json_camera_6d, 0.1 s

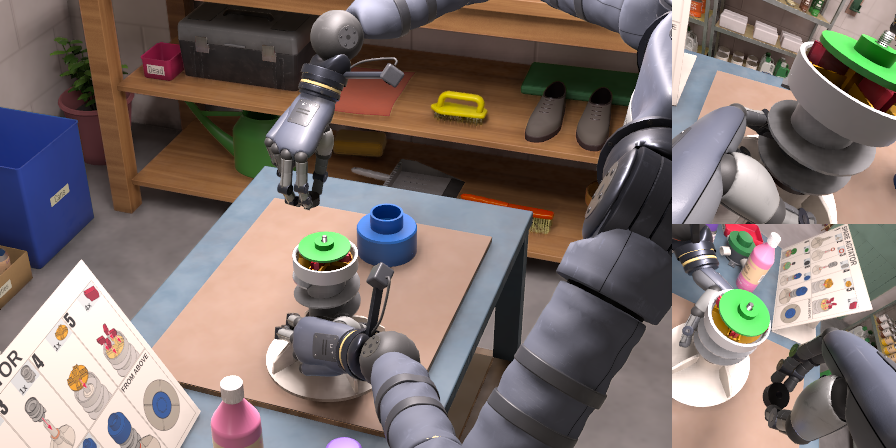R -38 -42 1573, 3 83 55, -55 47 -69, 21, tips 14 27 124, 23 62 125, 6 62 126, -10 43 56, -22 42 51. L -9 142 1558, 14 -2 99, 99 5 -14, 84, tips 15 3 124, 23 -96 125, 6 -97 125, -10 -40 66, -22 -39 59. Base. Camera 1040, -4 -84 -54
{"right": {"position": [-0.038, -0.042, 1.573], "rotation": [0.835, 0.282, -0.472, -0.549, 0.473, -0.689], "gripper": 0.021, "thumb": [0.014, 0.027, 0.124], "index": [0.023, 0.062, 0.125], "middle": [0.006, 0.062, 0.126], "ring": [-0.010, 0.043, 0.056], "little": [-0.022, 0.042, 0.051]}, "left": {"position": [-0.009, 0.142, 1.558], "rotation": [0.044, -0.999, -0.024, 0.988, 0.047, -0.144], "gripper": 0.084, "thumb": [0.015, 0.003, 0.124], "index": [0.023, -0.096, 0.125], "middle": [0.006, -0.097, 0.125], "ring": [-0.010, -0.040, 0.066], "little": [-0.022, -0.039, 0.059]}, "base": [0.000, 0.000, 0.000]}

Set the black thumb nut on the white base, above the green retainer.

{"right": {"position": [-0.029, -0.034, 1.529], "rotation": [0.911, 0.205, -0.358, -0.411, 0.510, -0.755], "gripper": 0.006, "thumb": [0.015, 0.036, 0.122], "index": [0.023, 0.059, 0.124], "middle": [0.006, 0.057, 0.123], "ring": [-0.010, 0.044, 0.055], "little": [-0.022, 0.042, 0.050]}, "left": {"position": [-0.009, 0.143, 1.558], "rotation": [0.044, -0.999, -0.023, 0.989, 0.047, -0.144], "gripper": 0.085, "thumb": [0.015, 0.003, 0.124], "index": [0.023, -0.097, 0.126], "middle": [0.006, -0.097, 0.125], "ring": [-0.010, -0.040, 0.066], "little": [-0.021, -0.039, 0.059]}, "base": [0.000, 0.000, 0.000]}
